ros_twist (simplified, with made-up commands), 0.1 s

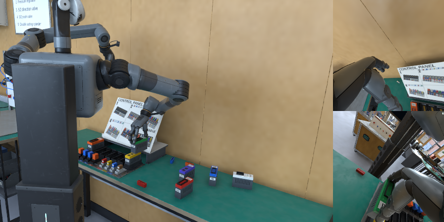R 378 -274 185, -3 1 -100, -80 60 3, 96, tips 16 -11 122, 29 103 125, 6 102 125, -13 42 57. L 605 -52 551, 0 0 -100, -100 0 0, 96, tips 17 13 122, 29 -106 123, 6 -107 125, -18 -107 121. Base. Camera -993 -453 694, 97 2 -24, 4 -100 4

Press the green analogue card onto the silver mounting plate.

right_twist: {linear: {x: 0.141, y: 0.208, z: -0.015}, angular: {x: -0.01, y: 0.00, z: 0.11}}
right_gripper: {position: 0.081}
right_thumb: {thumb_x: 0.013, thumb_y: 0.008, thumb_z: -0.001}
right_index: {index_x: 0.000, index_y: 0.000, index_z: 0.000}
right_middle: {middle_x: 0.000, middle_y: 0.000, middle_z: 0.000}
right_ring: {ring_x: -0.002, ring_y: 0.013, ring_z: -0.010}
left_twist: {linear: {x: 0.000, y: 0.000, z: 0.000}, angular: {x: 0.00, y: 0.00, z: 0.00}}
left_gripper: {position: 0.096}
left_thumb: {thumb_x: 0.000, thumb_y: 0.000, thumb_z: 0.000}
left_index: {index_x: 0.000, index_y: 0.000, index_z: 0.000}
left_middle: {middle_x: 0.000, middle_y: 0.000, middle_z: 0.000}
left_ring: {ring_x: 0.000, ring_y: 0.000, ring_z: 0.000}
cmd_vel: {linear: {x: 0.000, y: 0.000}, angular: {z: 0.00}}
